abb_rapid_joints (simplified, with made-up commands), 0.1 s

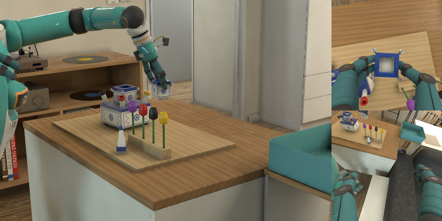R joints -31 48 118 135 -43 98 -113, 155 -405 334, 69 31 -66, 57 -79 22, 126, tips 0 -75 146, 12 74 147, -12 74 147. L joints 109 54 -70 94 -104 88 -16, 607 126 178, 37 6 -93, 17 -99 1, 42, tips 0 30 145, 12 -29 147, -12 -30 147. Torso joints 419. Base. Camera 292 -1537 537, 19 95 -26, 98 -20 -2
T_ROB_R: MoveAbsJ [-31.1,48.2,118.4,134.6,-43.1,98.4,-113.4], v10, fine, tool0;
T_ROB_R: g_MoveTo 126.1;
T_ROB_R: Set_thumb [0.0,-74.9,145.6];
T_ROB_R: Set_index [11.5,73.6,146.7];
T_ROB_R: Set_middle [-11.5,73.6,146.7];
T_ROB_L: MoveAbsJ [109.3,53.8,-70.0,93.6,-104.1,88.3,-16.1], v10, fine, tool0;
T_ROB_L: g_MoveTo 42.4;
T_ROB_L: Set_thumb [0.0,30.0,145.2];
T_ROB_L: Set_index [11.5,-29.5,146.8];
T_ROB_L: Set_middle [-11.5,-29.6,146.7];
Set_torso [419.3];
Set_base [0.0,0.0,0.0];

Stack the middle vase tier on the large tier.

T_ROB_R: MoveAbsJ [-31.1,48.2,118.5,134.6,-43.1,98.4,-113.4], v10, fine, tool0;
T_ROB_L: MoveAbsJ [110.1,60.6,-68.0,101.4,-100.8,93.2,-8.3], v400, fine, tool0;
T_ROB_L: g_MoveTo 28.0;
T_ROB_L: Set_thumb [0.0,12.3,140.3];
T_ROB_L: Set_index [11.5,-14.7,143.5];
T_ROB_L: Set_middle [-11.5,-14.9,143.4];
Set_base [-0.2,0.1,0.0];
